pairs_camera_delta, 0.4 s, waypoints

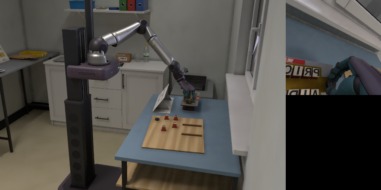R 295 35 1894, -1 94 34, 75 23 -62, 17, tips 14 32 124, 24 64 125, 6 64 125, -9 40 59, -21 40 53. Base. Camera 750, 1 -94 -34

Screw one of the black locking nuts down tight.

position x=+0 y=+0 z=+0 rotation rx=-0.6 ry=+22.5 rz=+8.0 grip=-15 thumb thumb_x=+4 thumb_y=+31 thumb_z=-13 index index_x=-3 index_y=-15 index_z=-5 middle middle_x=-1 middle_y=-15 middle_z=-6 ring ring_x=-1 ring_y=+1 ring_z=-2 little little_x=+0 little_y=+1 little_z=-2 | base forward=+0 left=+0 turn_left=+0.0
